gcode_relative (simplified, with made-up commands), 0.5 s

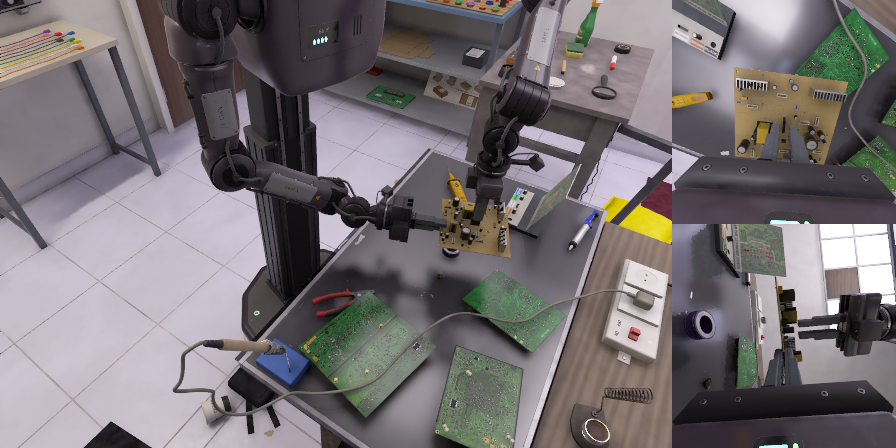R 346 154 135, 78 62 2, -2 -1 100, 2. L 395 214 177, 2 1 -100, 66 -76 1, 13. Base. Camera 769 -493 847, -57 44 -70, 61 79 0

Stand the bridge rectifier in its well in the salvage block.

T1 G91 G1 X0.0 Y0.0 Z0.0 A0.0 B0.0 C0.0 S0.2
T2 G91 G1 X-0.3 Y-0.2 Z-15.8 A0.1 B0.2 C0.0 S12.7
